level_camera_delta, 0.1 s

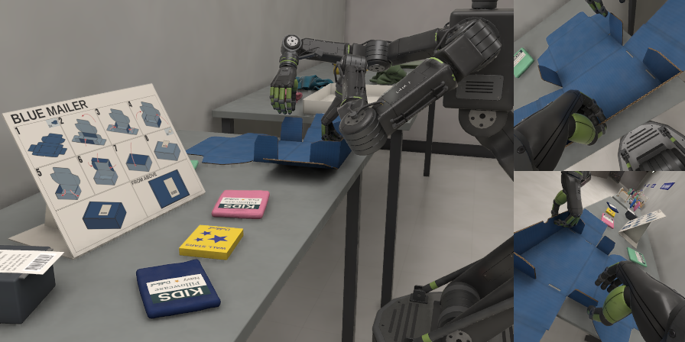R 106 354 1828, 7 100 -4, -34 -1 -94, 41, tips 15 18 124, 21 73 126, 4 73 125, -12 74 122, -28 76 109. L 253 400 1583, 41 91 1, 85 -38 -37, 0, tips 15 -41 123, 22 -54 122, 5 -55 118, -12 -73 122, -28 -75 109. Base. Camera 466, 0 30 95, 100 1 0

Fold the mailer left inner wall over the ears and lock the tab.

R497502498500500500497t500501500i500498500m500499500r500499500l500499500 L501506499499500499500t501474487i498507498m500508497r500500500l500500500 B500500500
